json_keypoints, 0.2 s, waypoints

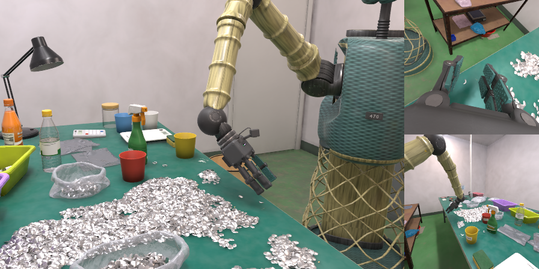R 721 -308 69, 3 71 -71, 100 -4 0, 46. Camera 1705 -134 485, -90 -34 -27, -35 94 2
{"arm": {"points": [717.3, -392.8, 153.7, 687.9, -306.7, 68.9, 753.8, -309.1, 69.1]}}

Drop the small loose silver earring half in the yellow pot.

{"arm": {"points": [717.6, -390.6, 150.6, 688.1, -303.3, 66.9, 754.0, -306.1, 66.8]}}
